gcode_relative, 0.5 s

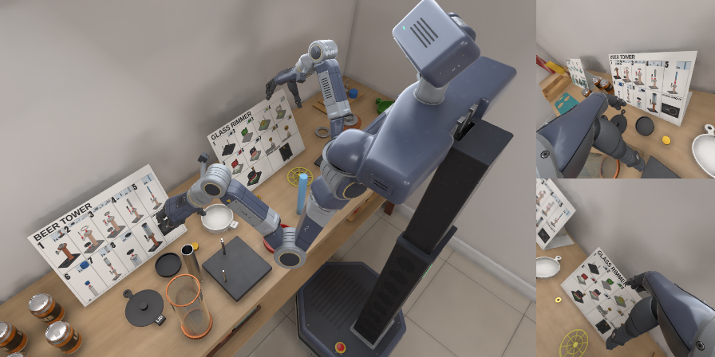R 500 -24 406, 0 0 -100, 94 34 0, 96, tips 15 -12 123, 21 106 124, 4 106 125, -13 107 122, -28 104 102. L 434 486 292, 16 -9 -98, -58 -82 -2, 96, tips 15 12 123, 24 -105 124, 6 -106 125, -10 -40 66, -22 -39 60. Base. Camera -190 756 1196, 46 -46 -76, -71 -70 0

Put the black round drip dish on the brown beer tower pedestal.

T2 G91 G1 X-11.2 Y14.2 Z-1.8 A0.6 B2.1 C1.6 S96.0
